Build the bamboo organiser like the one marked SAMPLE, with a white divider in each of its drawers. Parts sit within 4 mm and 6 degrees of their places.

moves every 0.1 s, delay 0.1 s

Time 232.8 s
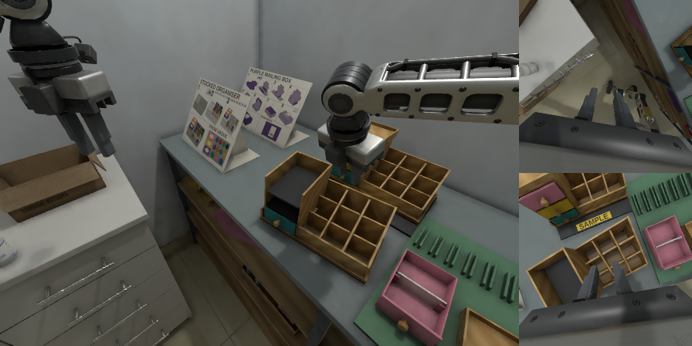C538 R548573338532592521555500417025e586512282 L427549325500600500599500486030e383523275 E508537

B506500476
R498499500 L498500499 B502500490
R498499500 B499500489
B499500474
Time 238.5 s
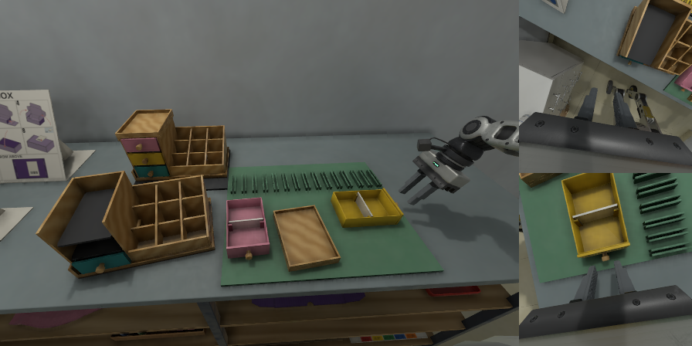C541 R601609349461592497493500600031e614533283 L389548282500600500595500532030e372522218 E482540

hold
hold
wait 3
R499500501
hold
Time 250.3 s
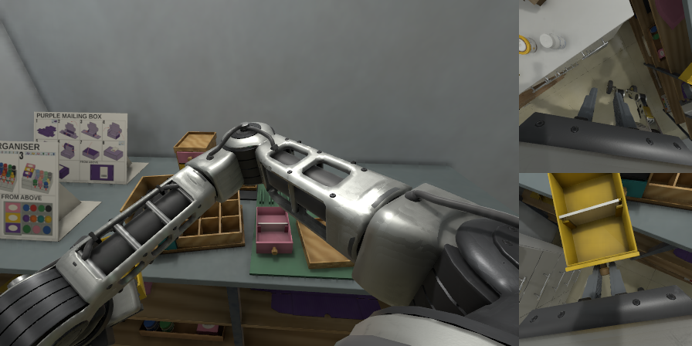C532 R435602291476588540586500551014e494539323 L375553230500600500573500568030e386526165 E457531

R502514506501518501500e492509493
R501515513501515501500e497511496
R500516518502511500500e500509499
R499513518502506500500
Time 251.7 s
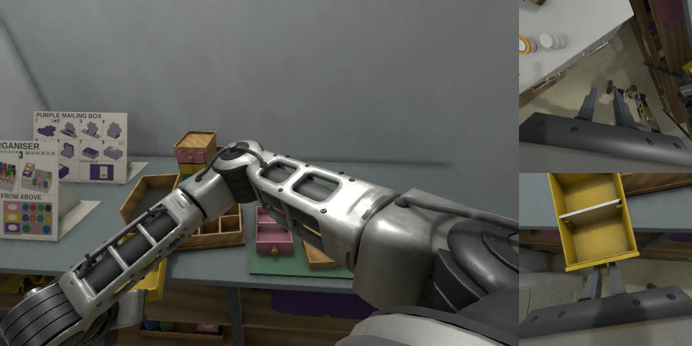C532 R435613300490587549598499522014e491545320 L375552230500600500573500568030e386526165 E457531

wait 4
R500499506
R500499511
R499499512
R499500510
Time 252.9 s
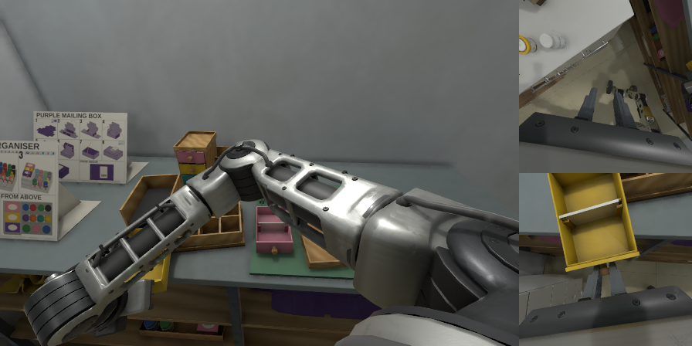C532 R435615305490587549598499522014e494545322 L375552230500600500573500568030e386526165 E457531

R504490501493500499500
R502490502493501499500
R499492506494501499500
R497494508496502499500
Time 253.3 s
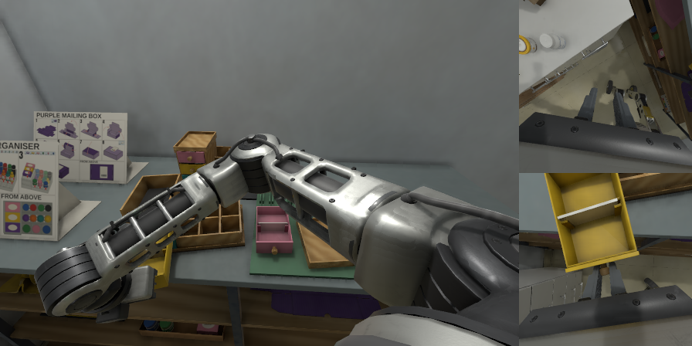C532 R436611307491592539598500522015e499543326 L375552230500600500573500568030e386526165 E457531

R495497508498503500500
R493499508500504500500
R492500507501505500500
R492500506501505500500
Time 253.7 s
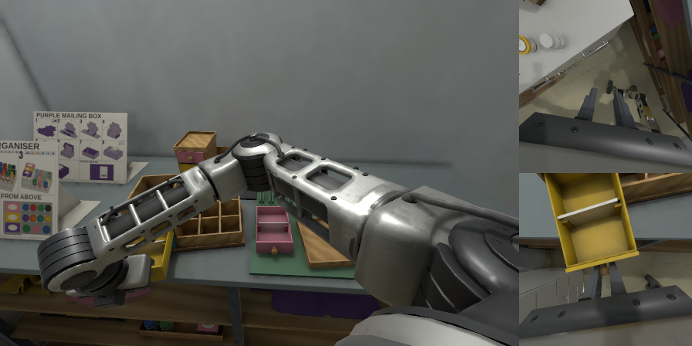C532 R433610310494592538599500516014e498543325 L375552230500600500573500568030e386526165 E457531

R492499506500504500500e493496496
R493499506500503500500e495497497
R496500504e497500498
R498500501
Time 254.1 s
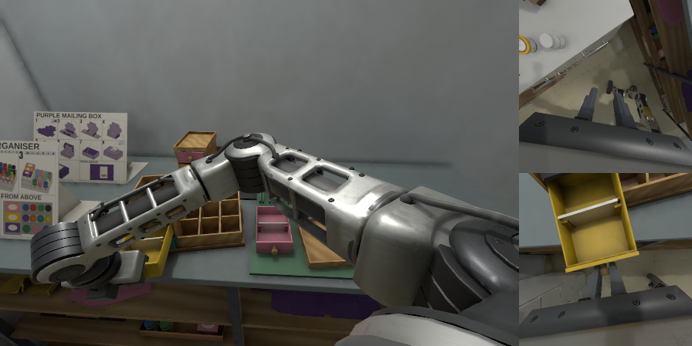C532 R431610312496592538599500512014e495543324 L375553230500600500573500568030e386526165 E457531

hold
hold
hold
R499500512
R497500525
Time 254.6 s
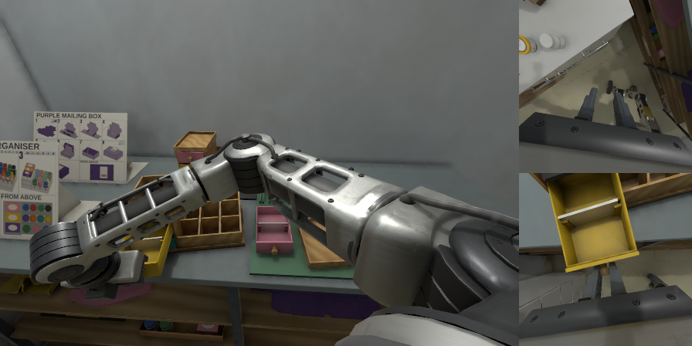C532 R430610314496592538599500512014e496543324 L375553230500600500573500568030e386526165 E457531

R497500530500501500500
R497500530
R497500529
R497500529
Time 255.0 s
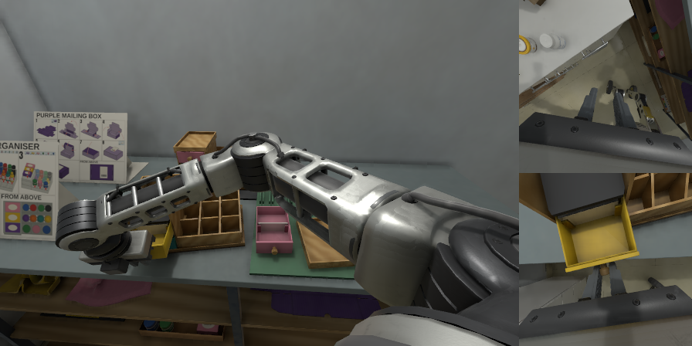C532 R429610328496592538599500511014e498543326 L375553230500600500573500568030e386526165 E457531

R497500529
R496500528e499498500
R497500520
R499499513
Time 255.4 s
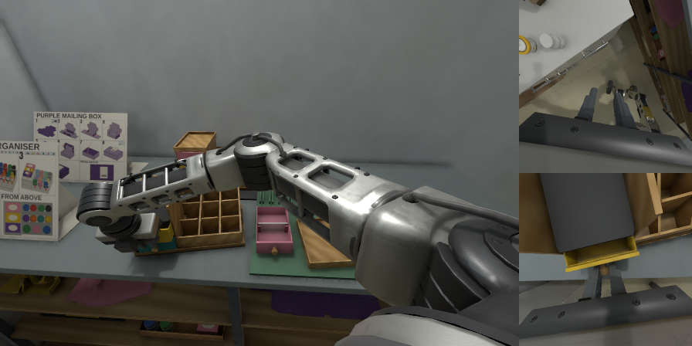C532 R427611339496593538599500511014e499543326 L375553230500600500573500568030e386526165 E457531

R499500509
R499500508
R500500505
hold
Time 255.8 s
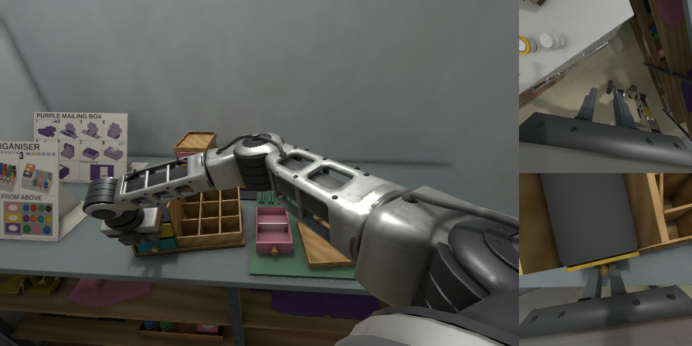C532 R427611342496592538599500511014e499543326 L375553230500600500573500568030e386526165 E457531

hold
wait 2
R500500500500500500511
hold
hold
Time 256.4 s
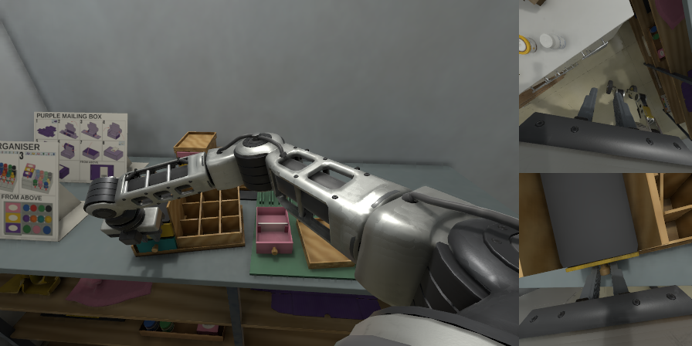C532 R427611342496592538599500511026e499543326 L375553230500600500573500568030e386526165 E457531

hold
R500495498
R501485494
R501477491
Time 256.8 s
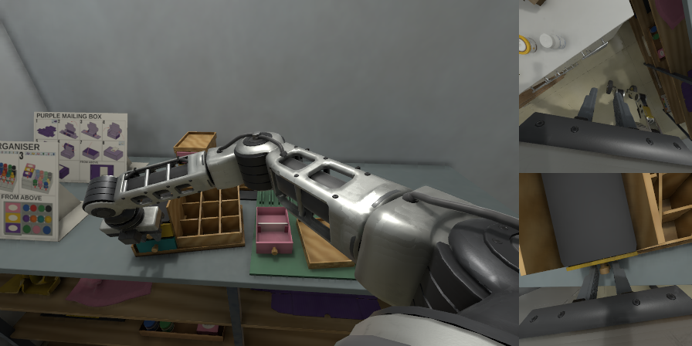C532 R427608341496592538599500511025e500542326 L375553230500600500573500568030e386526165 E457531

R501475489
R504479490500500500503
R511488493e508490505 Le500501500
R523496496
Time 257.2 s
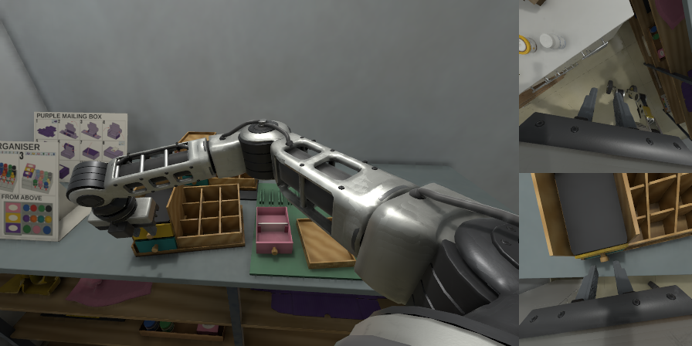C532 R428599337495592538599500511028e501538327 L375553230500600500573500568030e386526165 E457531

R536499495
R547500494
R556502494
R562504496500501499503e553497513
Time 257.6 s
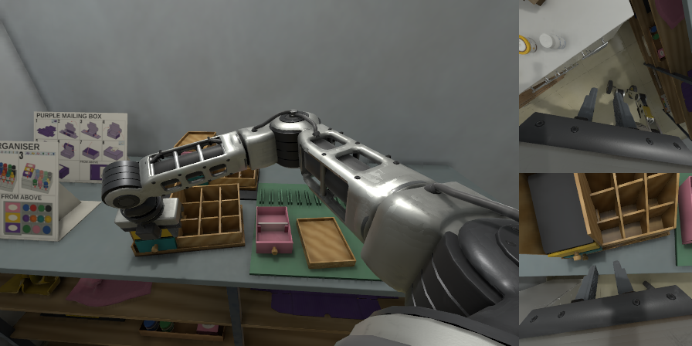C532 R446598335495592538599501511028e514536333 L375553230500600500573500568030e386526165 E457531

R564505497e556497508
R563505498e558500503
R563508500500503499500e560501499
R563512501500505500500
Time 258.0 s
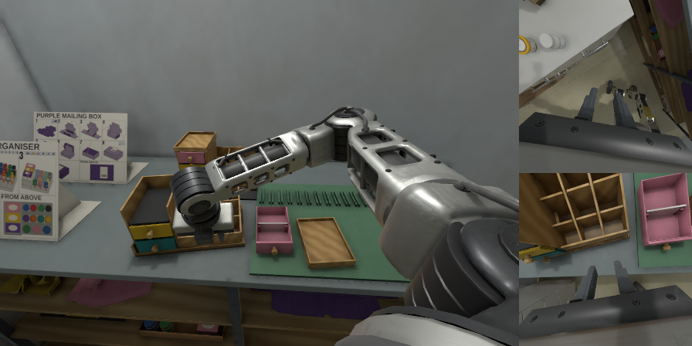C532 R477601334496592539600500509031e545535337 L375553230500600500573500568030e386526165 E457531

R561516502500507500500
R557519503500507499500
R548522504
R536521505
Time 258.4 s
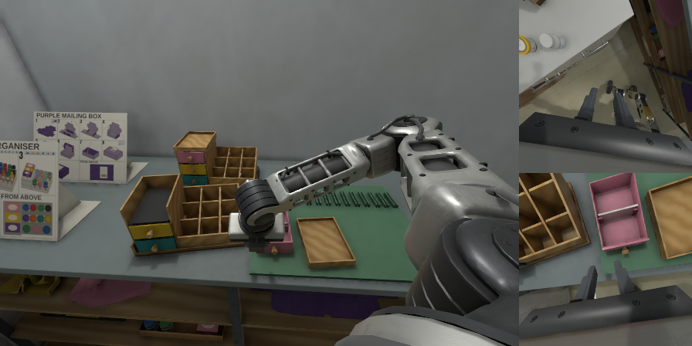C532 R501609335500592539600500501031e569538330 L375552230500600500573500568030e386526165 E457531

R524517504
R513510503
R505504502
R501501501
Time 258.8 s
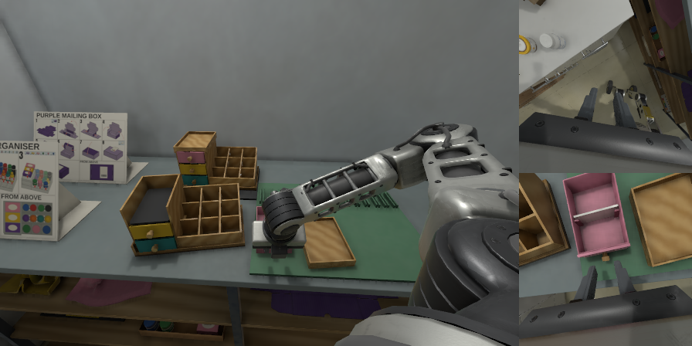C532 R508614337500592539600500501031e575539327 L375553230500600500573500568030e386526165 E457531

hold
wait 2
R500509502
R499518504501501500500
R499523506
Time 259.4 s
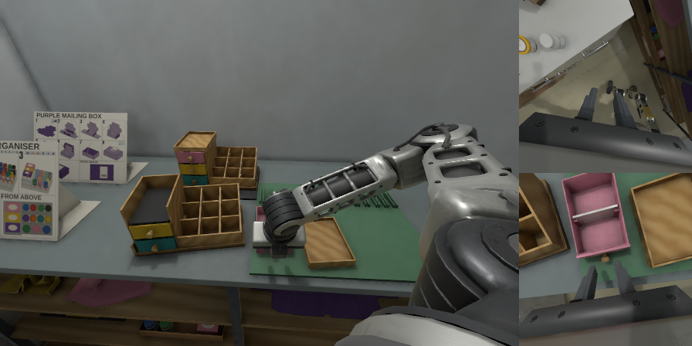C532 R508615337500592539600500501031e575540327 L375553230500600500573500568030e386526165 E457531

R500522509
R501516510
R500510509e497499502
R500505505
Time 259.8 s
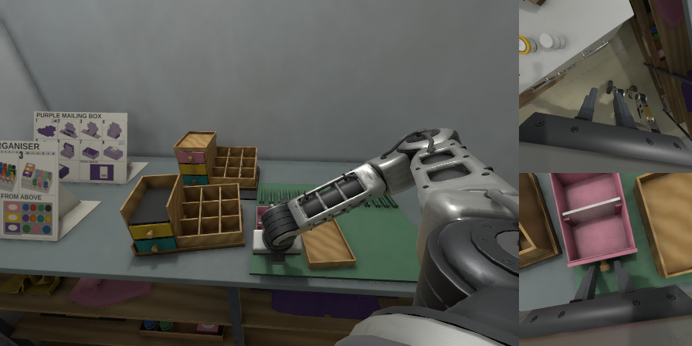C532 R508624341500592540600500500031e572542328 L375553230500600500573500568030e386526165 E457531

hold
hold
R500499500500500500468
hold
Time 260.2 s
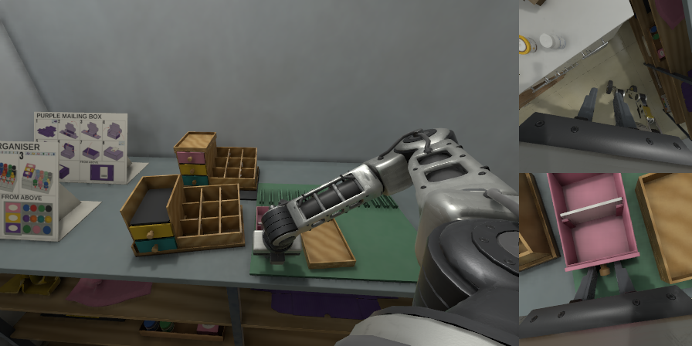C532 R508626342500592540600500500031e571542329 L375553230500600500573500568030e386527165 E457531

hold
hold
R500499500
R500492500
R500483500
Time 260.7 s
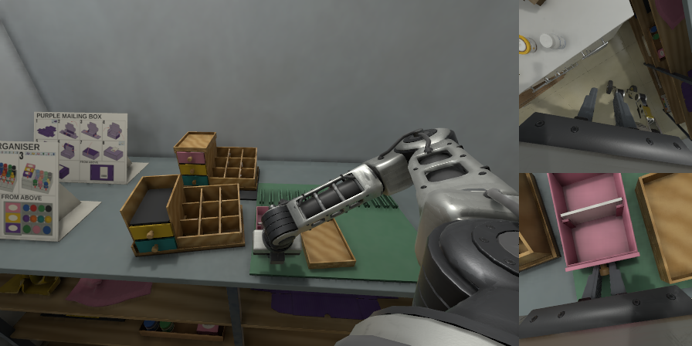C532 R508625342500592539600500500014e572542328 L375553230500600500573500568030e386527165 E457531

R500474500
R500470500
R500474500
R500482500
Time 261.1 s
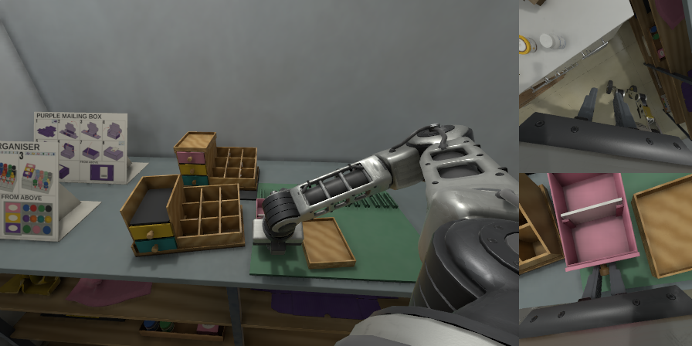C532 R508616342500592539600500500014e575539327 L375553230500600500573500568030e386527165 E457531

R500491500
hold
hold
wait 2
R492491497
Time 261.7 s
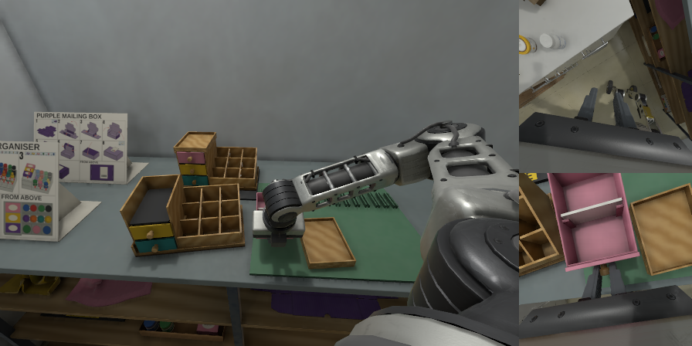C532 R508611342500592539600500500014e577538326 L375553230500600500573500568030e386527165 E457531

R482482494
R471473488
R464467481e463489518 Le500501500
R460465473e454485519
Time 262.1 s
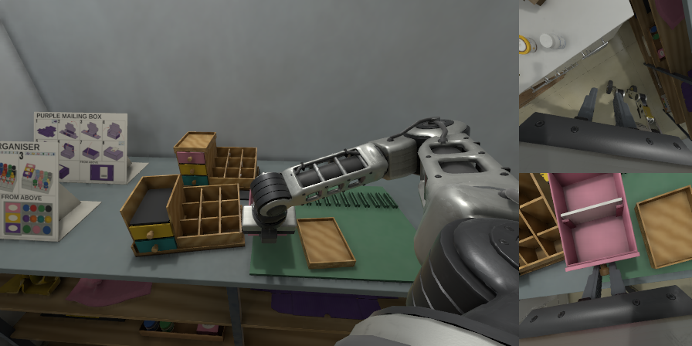C532 R499602338500592539600500500014e565536332 L375553230500600500573500568030e386527165 E457531

R459467467e447485517
R459471462e439486512
R459476458e435488507
R458482455e431489500
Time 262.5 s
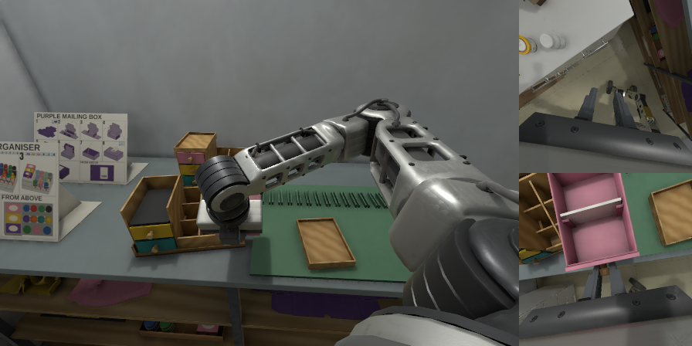C532 R481588322501592540600499500014e539530337 L375553230500600500573500568030e386527165 E457531

R456487455e430488493
R453494457500498501500e431484484
R450500461500496501500e437486479
R448507468500491500500
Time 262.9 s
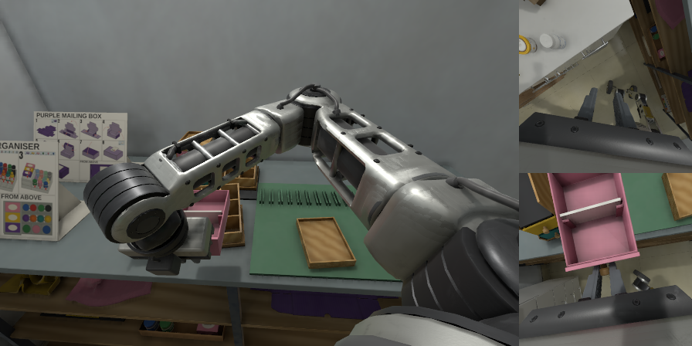C532 R464584305500592540600500501014e516525333 L375553230500600500573500568030e386526165 E457531

R448512475501486500500
R455515485501486501500
R464516495500490501500
R476515506500494501500
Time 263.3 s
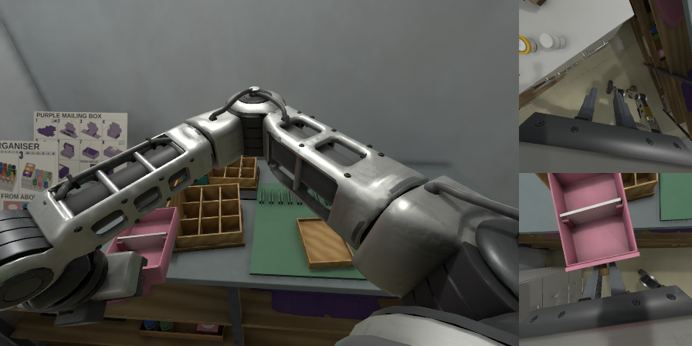C532 R441589294493592540598499518014e494527322 L375553230500600500573500568030e386526165 E457531

R487513513
R494511516
R497510515500499500500
R499506510
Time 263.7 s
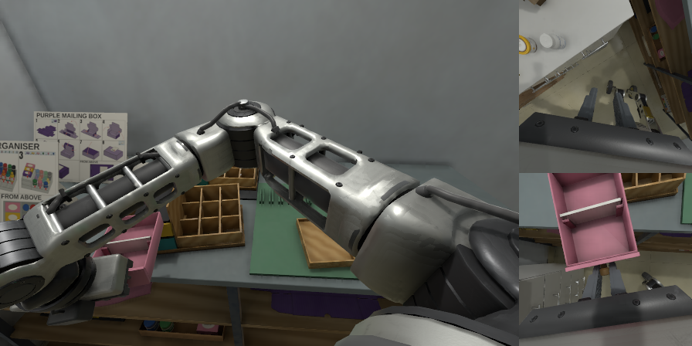C532 R435594298491592539598500522014e494530323 L375553230500600500573500568030e386526165 E457531

hold
hold
hold
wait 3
R499500506501500500500e502496501
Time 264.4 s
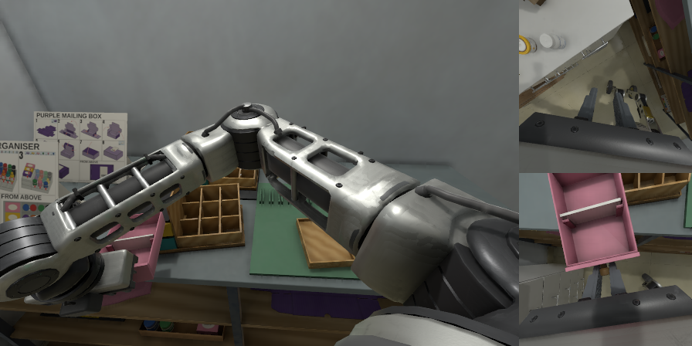C532 R435595300491592539597500523014e495531324 L375553230500600500573500568030e386527165 E457531

R498501512
R498500512501501501500
R499500510
R503500506
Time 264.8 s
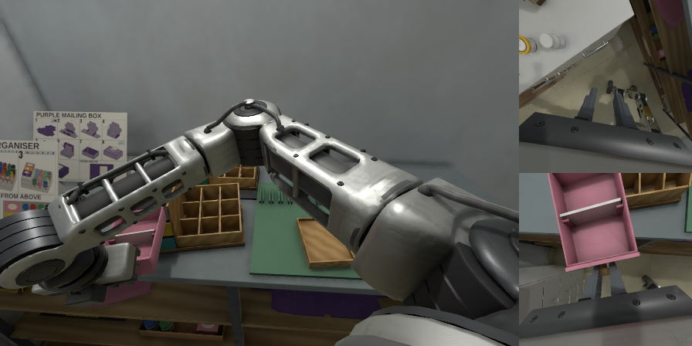C532 R434595304491591540598500522014e496530325 L375552230500600500573500568030e386526165 E457531

R506499503
R505499501
R502500502
R499500505
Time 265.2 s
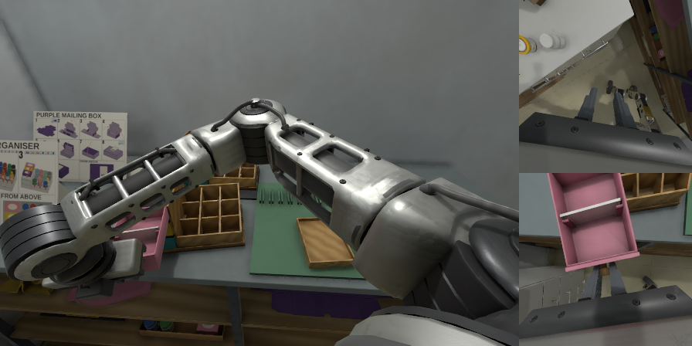C532 R436595306490591540597501523014e498530326 L375552230500600500573500568030e386526165 E457531

R498501508500502499500
R495501508500503499500
R493501508500504500500
R492501507499505500500
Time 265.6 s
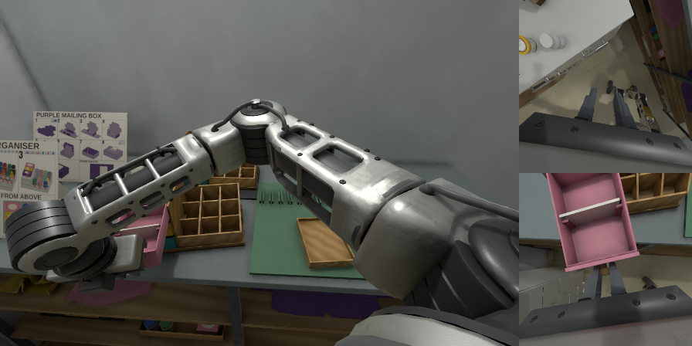C532 R435596309492592540598500521014e498530326 L375552230500600500573500568030e386526165 E457531

R492502506499505500500
R492502506499504500500
R492501506499503500500
R495500504500502501500
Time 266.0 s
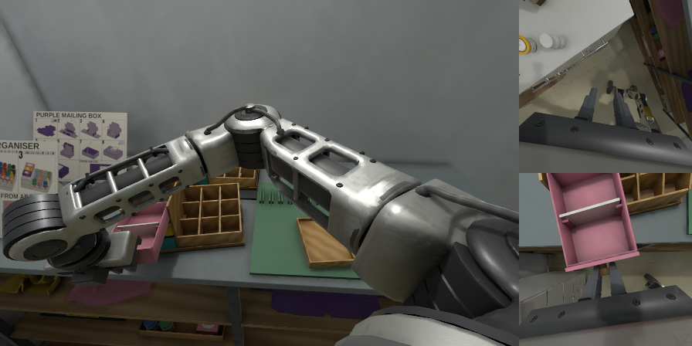C532 R431597312495592538599500513014e495532324 L375552230500600500573500568030e386526165 E457531

hold
R500500500500500500500
hold
hold
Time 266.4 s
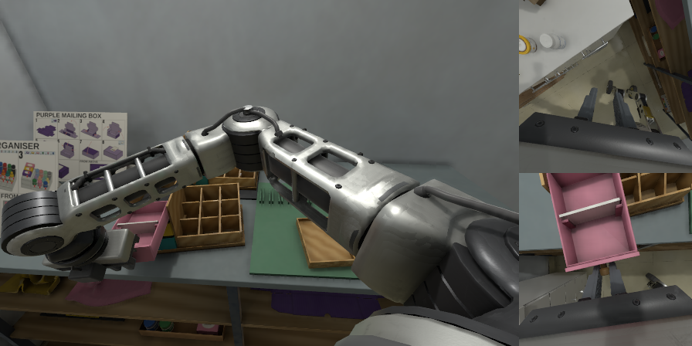C532 R430597313496592538599500512014e495532324 L375552230500600500573500568030e386526165 E457531

R498500512
R497501525499500500500e506497504
R497501530e508497505
R497500530
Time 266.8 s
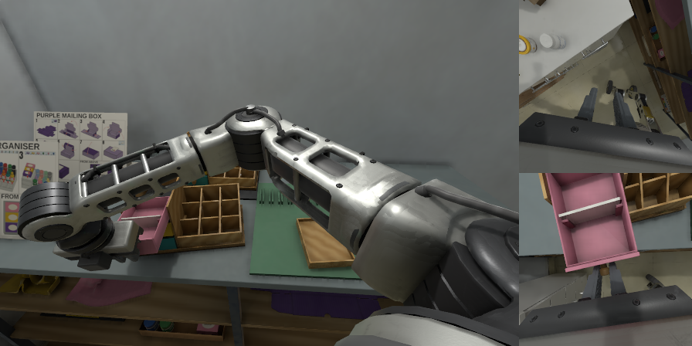C532 R429598321496593537599500512014e497532325 L375553230500600500573500568030e386527165 E457531

R497500529
R496500529
R496500529500500500500
R497500527
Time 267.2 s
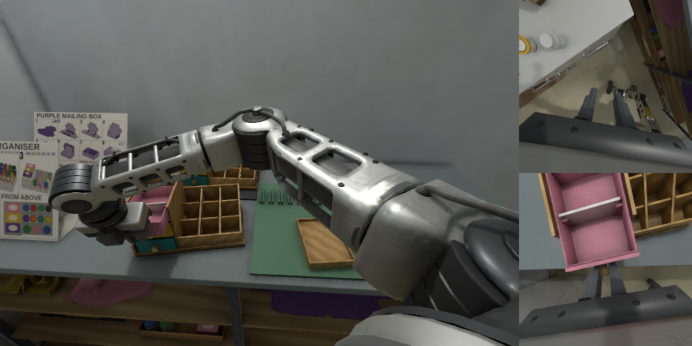C532 R427598332496593537599500512014e499533326 L375553230500600500573500568030e386527165 E457531

R498500520
R499500513
R499500509
R499500508
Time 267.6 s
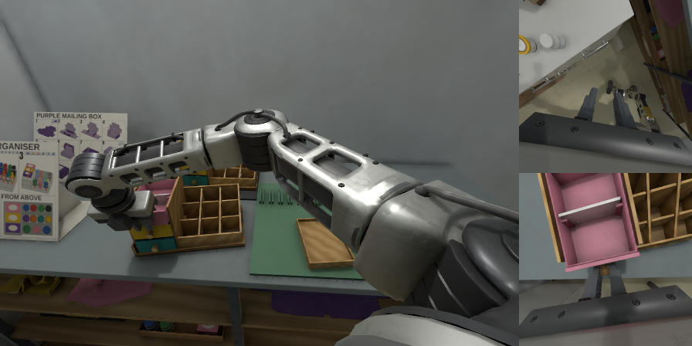C532 R427598341496593537599500512014e500534327 L375553230500600500573500568030e386527165 E457531

R499500505
hold
hold
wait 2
R500500500500500500511
